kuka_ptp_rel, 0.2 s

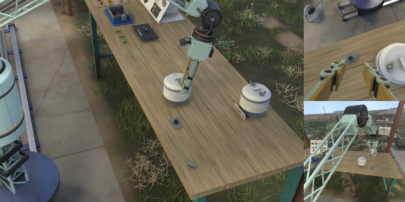R joints 61 56 67 -7 71 6, 432 -809 187, -21 15 -97, 89 44 -12, 46. Torso joints 170. Base. Camera -789 -1374 1201, 66 40 -63, 52 -85 1

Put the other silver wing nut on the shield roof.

PTP_REL {A1 0.62, A2 3.45, A3 -5.00, A4 -3.54, A5 5.25, A6 -6.05}
